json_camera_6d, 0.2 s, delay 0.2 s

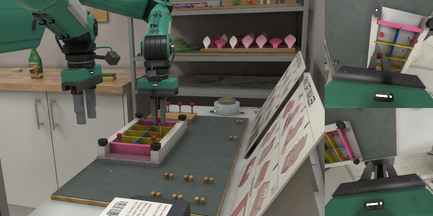R -183 20 870, 4 97 26, -31 26 -92, 40. L -9 32 1069, 4 97 25, -95 -4 31, 13. Base. Camera 1231, -4 -97 -25
{"right": {"position": [-0.183, 0.020, 0.870], "rotation": [0.951, 0.043, -0.305, -0.306, 0.257, -0.917], "gripper": 0.040}, "left": {"position": [-0.009, 0.032, 1.069], "rotation": [-0.309, 0.248, -0.918, -0.950, -0.043, 0.309], "gripper": 0.013}, "base": [0.000, 0.000, 0.000]}

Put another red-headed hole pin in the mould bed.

{"right": {"position": [-0.183, 0.019, 0.871], "rotation": [0.951, 0.043, -0.305, -0.306, 0.256, -0.917], "gripper": 0.040}, "left": {"position": [-0.009, 0.047, 1.074], "rotation": [-0.309, 0.244, -0.919, -0.950, -0.040, 0.309], "gripper": 0.010}, "base": [0.000, 0.000, 0.000]}
